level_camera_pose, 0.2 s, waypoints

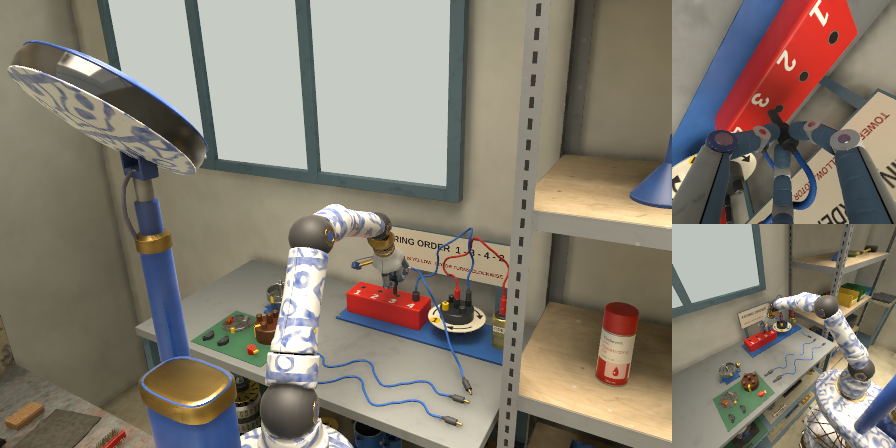R 132 731 1432, 21 86 46, 36 -50 79, 14, tips 0 -13 146, 14 6 145, -15 6 145. Base. Camera 879, -2 36 93, 100 5 0
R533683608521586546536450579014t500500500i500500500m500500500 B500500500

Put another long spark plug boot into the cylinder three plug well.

R533683609520586546537449578000t500509496i487494494m514495493
